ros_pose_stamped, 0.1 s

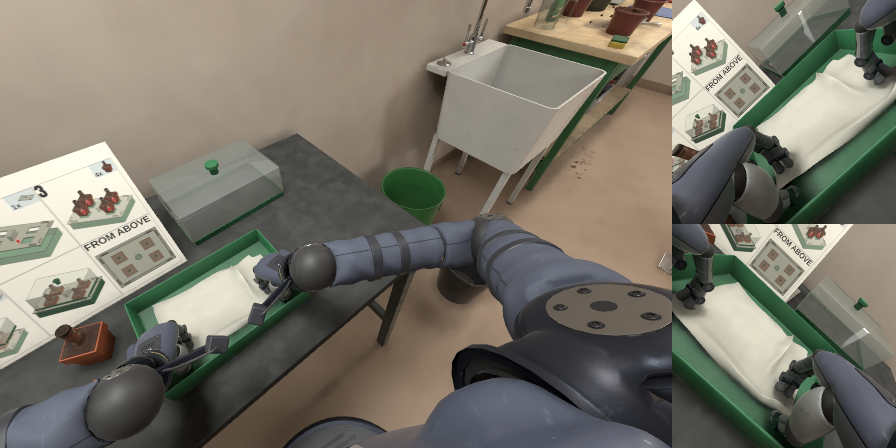R 441 -64 24, 2 3 -100, 93 37 3, 23, tips 15 28 124, 23 66 125, 6 66 125, -10 40 65, -21 39 59. L 399 129 24, 4 -1 -100, -100 -6 -4, 22, tips 15 -29 124, 24 -66 125, 6 -66 125, -10 -41 63, -22 -39 58. Base. Head -29 49. Camera 119 -37 590, 58 -31 -75, -48 -88 0
right_pose: {position: {x: 0.4406, y: -0.0637, z: 0.0244}, orientation: {x: 0.562, y: 0.827, z: 0.018, w: 0.003}}
right_gripper: {position: 0.0230}
right_thumb: {thumb_x: 0.0149, thumb_y: 0.0284, thumb_z: 0.1238}
right_index: {index_x: 0.0232, index_y: 0.0665, index_z: 0.1253}
right_middle: {middle_x: 0.0061, middle_y: 0.0664, middle_z: 0.1248}
right_ring: {ring_x: -0.0098, ring_y: 0.0404, ring_z: 0.0652}
right_little: {little_x: -0.0214, little_y: 0.0391, little_z: 0.0590}
left_pose: {position: {x: 0.3991, y: 0.1288, z: 0.0235}, orientation: {x: -0.727, y: 0.687, z: -0.019, w: 0.009}}
left_gripper: {position: 0.0223}
left_thumb: {thumb_x: 0.0154, thumb_y: -0.0286, thumb_z: 0.1237}
left_index: {index_x: 0.0237, index_y: -0.0659, index_z: 0.1250}
left_middle: {middle_x: 0.0060, middle_y: -0.0659, middle_z: 0.1251}
left_ring: {ring_x: -0.0097, ring_y: -0.0405, ring_z: 0.0635}
left_little: {little_x: -0.0216, little_y: -0.0394, little_z: 0.0576}
base: {forward: 0.0000, left: 0.0000, turn_left: 0.000}
head: {pan: -0.498, tilt: 0.855}

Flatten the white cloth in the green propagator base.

right_pose: {position: {x: 0.4368, y: -0.0643, z: 0.0248}, orientation: {x: 0.562, y: 0.827, z: 0.018, w: 0.003}}
right_gripper: {position: 0.0215}
right_thumb: {thumb_x: 0.0151, thumb_y: 0.0284, thumb_z: 0.1240}
right_index: {index_x: 0.0241, index_y: 0.0655, index_z: 0.1254}
right_middle: {middle_x: 0.0062, middle_y: 0.0651, middle_z: 0.1253}
right_ring: {ring_x: -0.0098, ring_y: 0.0399, ring_z: 0.0662}
right_little: {little_x: -0.0210, little_y: 0.0388, little_z: 0.0588}
left_pose: {position: {x: 0.3955, y: 0.1281, z: 0.0246}, orientation: {x: -0.726, y: 0.687, z: -0.019, w: 0.009}}
left_gripper: {position: 0.0218}
left_thumb: {thumb_x: 0.0149, thumb_y: -0.0289, thumb_z: 0.1243}
left_index: {index_x: 0.0237, index_y: -0.0662, index_z: 0.1251}
left_middle: {middle_x: 0.0062, middle_y: -0.0659, middle_z: 0.1254}
left_ring: {ring_x: -0.0097, ring_y: -0.0405, ring_z: 0.0647}
left_little: {little_x: -0.0213, little_y: -0.0396, little_z: 0.0583}
head: {pan: -0.495, tilt: 0.854}
